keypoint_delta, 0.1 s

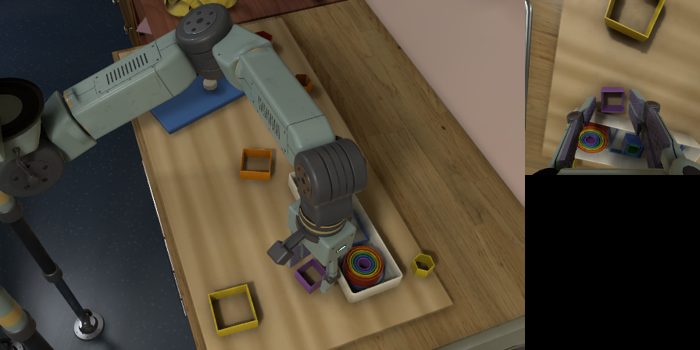R 83 766 396, 0 100 0, -61 0 79, 54. Base. Camera 1727, 0 80 60, 100 -1 0

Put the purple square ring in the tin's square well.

R500507500496500505503500495 B500500500
